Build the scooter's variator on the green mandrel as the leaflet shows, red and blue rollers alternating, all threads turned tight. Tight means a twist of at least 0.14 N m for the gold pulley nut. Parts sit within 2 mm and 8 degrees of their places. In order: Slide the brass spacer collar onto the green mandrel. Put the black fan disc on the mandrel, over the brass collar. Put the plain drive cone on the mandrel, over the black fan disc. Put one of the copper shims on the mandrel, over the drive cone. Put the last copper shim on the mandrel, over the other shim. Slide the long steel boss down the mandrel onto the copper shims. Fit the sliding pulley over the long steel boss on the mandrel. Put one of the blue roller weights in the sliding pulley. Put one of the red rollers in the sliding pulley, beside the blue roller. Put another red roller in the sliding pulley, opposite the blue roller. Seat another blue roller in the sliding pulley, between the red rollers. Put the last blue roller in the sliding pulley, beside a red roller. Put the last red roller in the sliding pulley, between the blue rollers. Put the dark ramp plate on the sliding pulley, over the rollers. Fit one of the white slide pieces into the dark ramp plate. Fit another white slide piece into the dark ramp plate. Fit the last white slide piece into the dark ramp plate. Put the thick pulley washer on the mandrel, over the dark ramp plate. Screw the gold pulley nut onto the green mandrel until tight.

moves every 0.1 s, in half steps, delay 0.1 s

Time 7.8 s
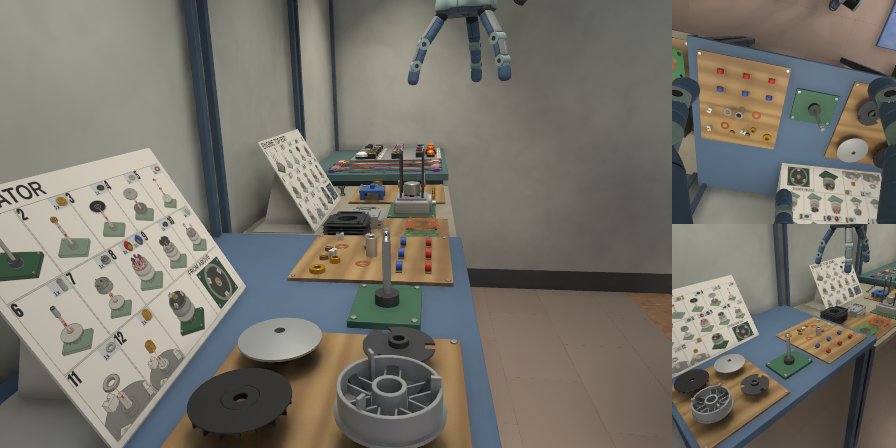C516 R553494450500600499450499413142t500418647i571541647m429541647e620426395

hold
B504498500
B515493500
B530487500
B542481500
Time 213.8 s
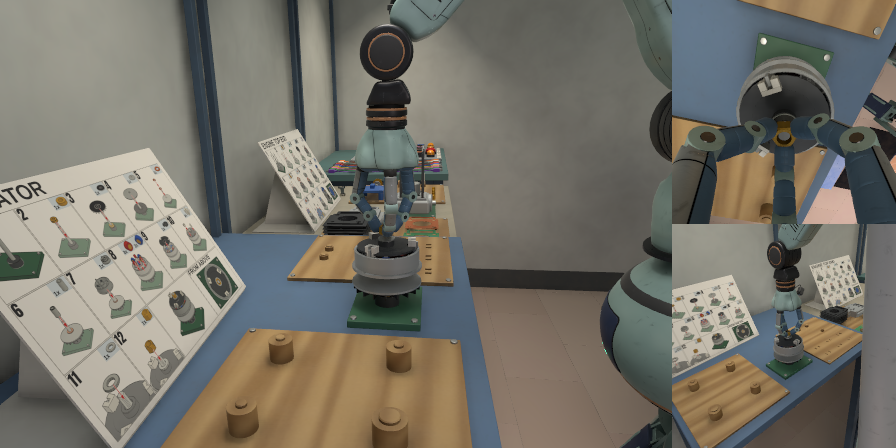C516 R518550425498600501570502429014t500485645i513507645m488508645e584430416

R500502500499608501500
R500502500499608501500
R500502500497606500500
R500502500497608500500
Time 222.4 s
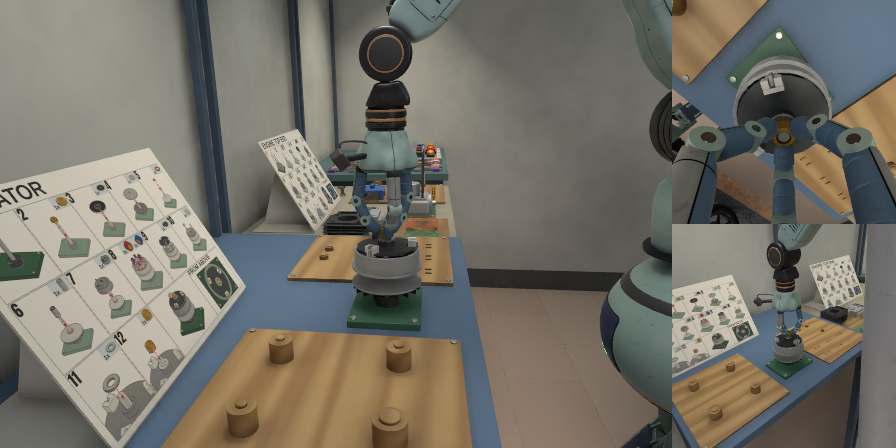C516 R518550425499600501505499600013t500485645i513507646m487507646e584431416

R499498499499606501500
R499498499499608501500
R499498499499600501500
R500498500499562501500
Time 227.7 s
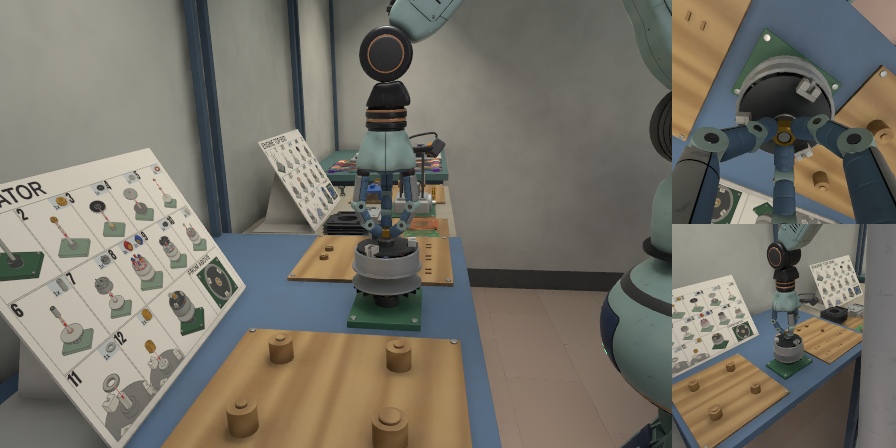C516 R518550425499600501467500406013t500486646i513508646m487508646e584431416

R499500499499606501500
R499498499497610503500
R499498499497608503500
R499500499499608501500
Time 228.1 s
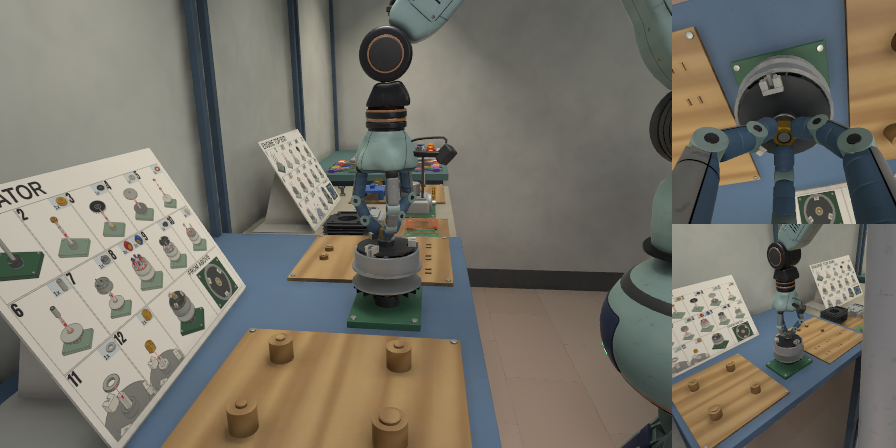C516 R518550425499600500409499459013t500486646i513507646m487508646e584431416

R499498499499608501500
R499498499499608501500
R499500499499608501500
R499498499499608501500
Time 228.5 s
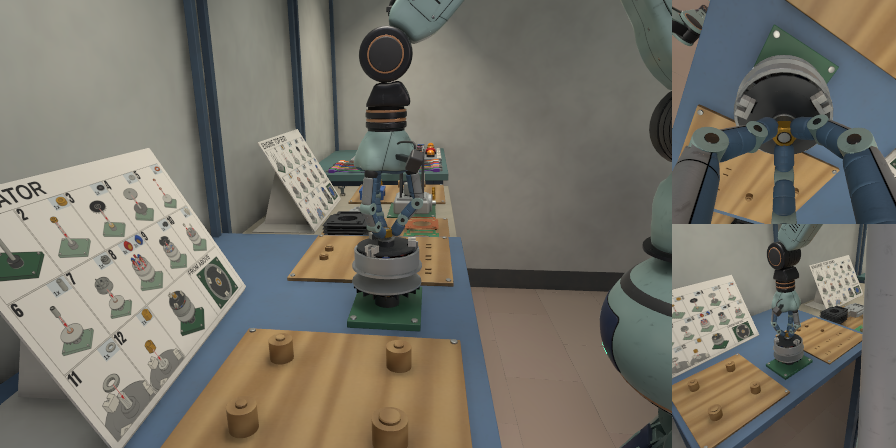C516 R519550425499600501408499539013t500486646i512508646m487508646e584431416

R499498499499608501500
R500498500500608503500
R500498500500608503500
R500498500497610503500
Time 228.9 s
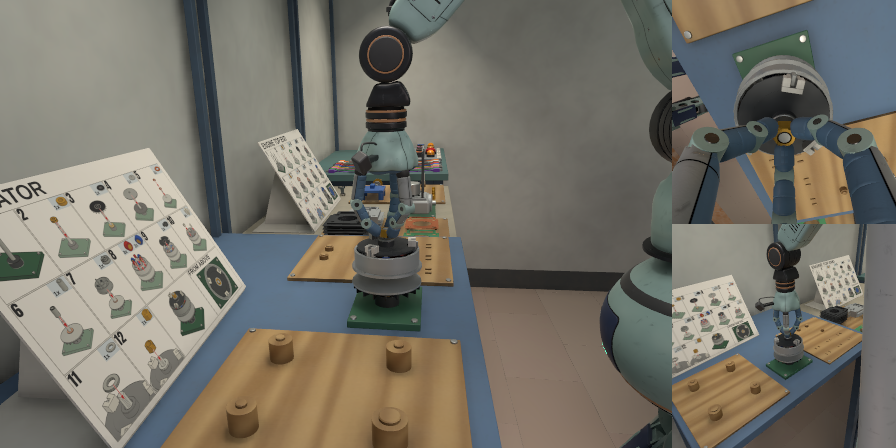C516 R518550425499600501465499594013t500486646i513508646m487508646e584431416

R500498500497608503500
R500498500499608501500
R500498500499610501500
R500498500499608501500
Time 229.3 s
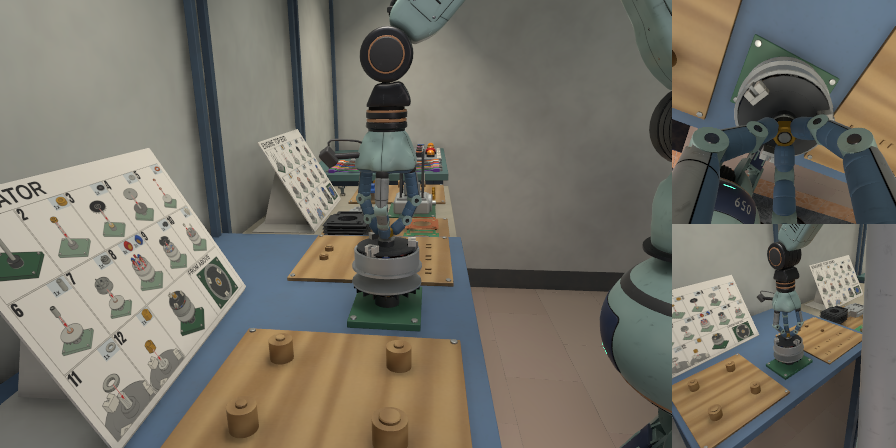C516 R518550425498600500545500589013t500486646i513508646m487508646e584431416

R500498500499600501500
R500498500500562500500
R500498500500522500500
R500498500500504500500t500514493i482489489m515490491
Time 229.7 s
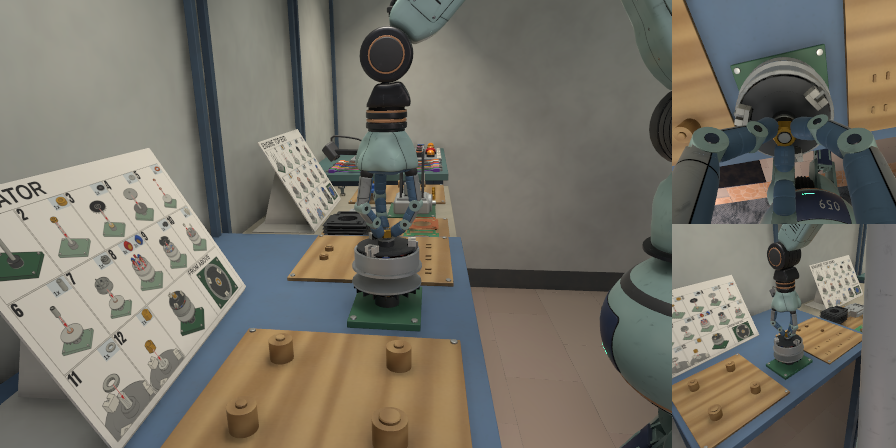C516 R518550425498600501581501558013t500486646i513508646m487508646e584431416

Rt500512494i485490491m512492493
Rt500509496i489493494m509494495
Rt500503499i496497498m503498499
Rt500499500i501500500m499500500
R500500500500498500500t500497500i502501500m498501500
R500500500500490500500t500495499i504502499m496502499
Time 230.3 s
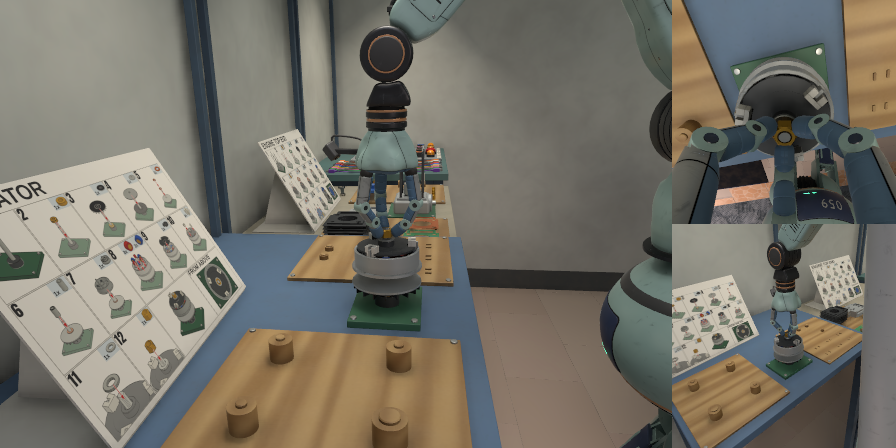C516 R518550425498600501581501558018t500484647i515509647m485509646e584431416

R500500500501454499500t500494499i505503499m494503500
R500500500501414499500i504502500m496502501
R500500500501396499500m498501501
R500500500501394499500
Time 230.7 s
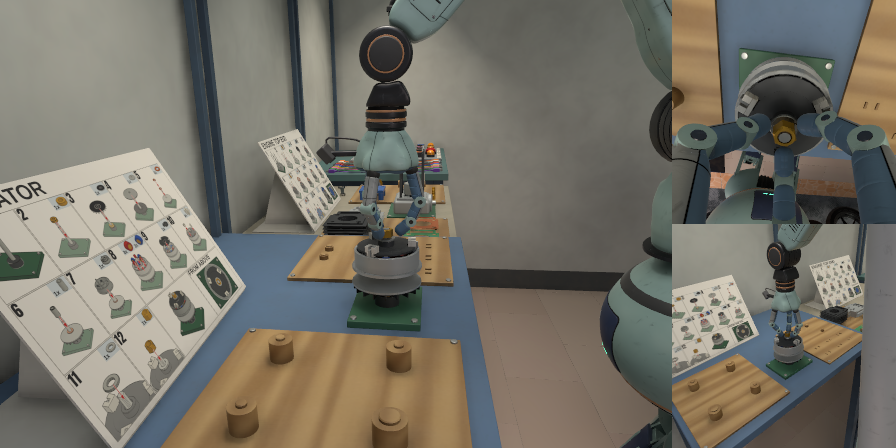C516 R518550425499600501530500595028t500478646i519511647m481511647e584431416

R500500500501394499500t500500501
R500500500501392499500
R500500500501392499500
R500500500501392499500
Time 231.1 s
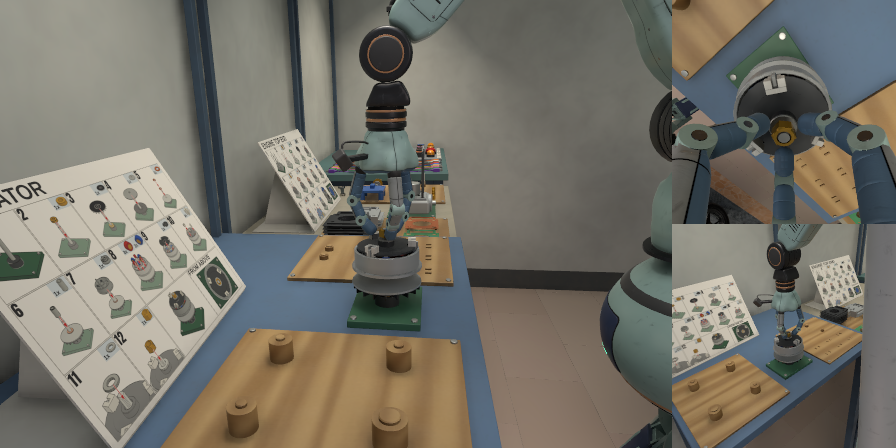C516 R518550425499600501450499587028t500478647i519511647m481511647e584431416

R500500500501394499500
R500500500501394499500
R500500500501394499500
R500500500501392499500
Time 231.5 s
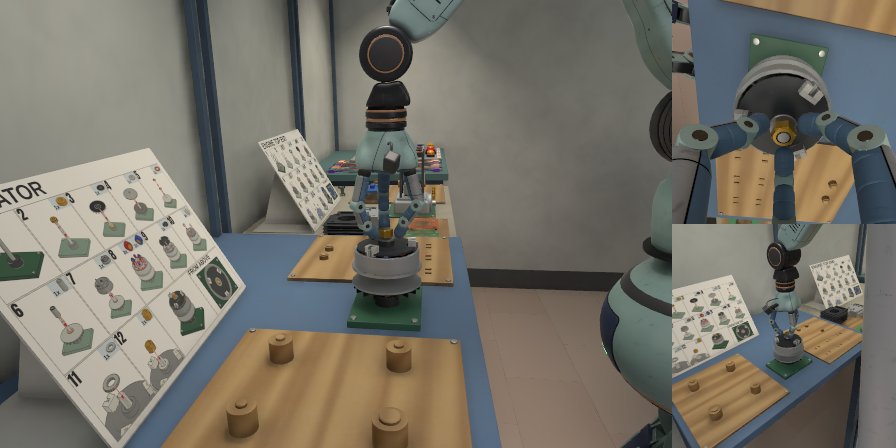C516 R518550425499600501406498534028t500478647i519511647m481511647e584431416

R500500500501394499500
R500500500501392499500
R500500500501394499500
R500500500503392500500
